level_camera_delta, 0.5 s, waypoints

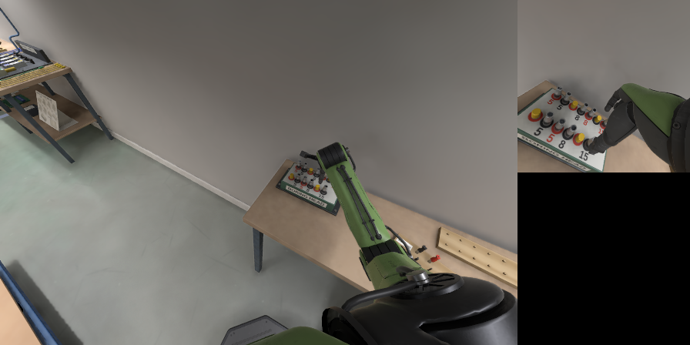R 257 586 513, 3 100 5, 55 -6 84, 44, tips 15 5 127, 15 85 121, 6 43 74, -9 40 66. Base. Head -17 49. Camera 755, 0 75 66, 100 0 0

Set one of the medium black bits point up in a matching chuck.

R509479492502505499480t500511481i502478487m500500500r500500499 B500500500 E501500
